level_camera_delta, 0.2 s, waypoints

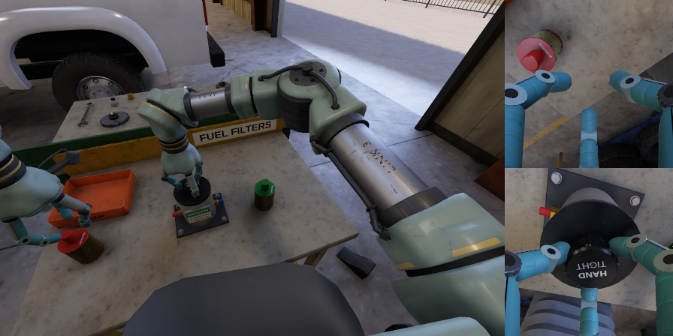R -177 449 360, 0 100 0, 100 0 7, 40, tips 0 -27 144, 28 13 146, -23 14 145. L -387 384 205, 0 100 0, 99 0 15, 42, tips 0 31 146, 24 -14 146, -24 -14 146. Base. Camera 607, 0 72 69, 100 0 0

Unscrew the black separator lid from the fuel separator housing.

R501497502500429500485t500527486i459478471m538487475 L500500500500500500492t500495499i495502499m505502499 B500500500
